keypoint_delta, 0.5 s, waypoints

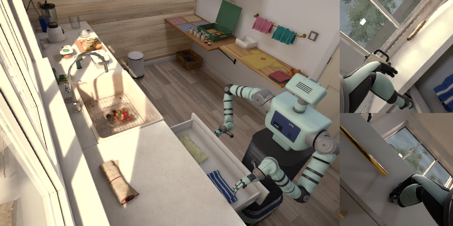R 388 1282 1131, -63 64 -44, -52 -77 -37, 0, tips 13 34 105, 18 42 105, 3 39 103. L 434 1088 620, -30 94 -16, 82 34 46, 70, tips 12 2 105, 18 -81 106, 3 -81 105. Base. Camera 2063, 4 67 74, 100 -6 0

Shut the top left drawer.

R454501475500500499500500499t500504499i500498499m500501500 L499501499505501504497499499t500499500i500500500m500500500 B500500500
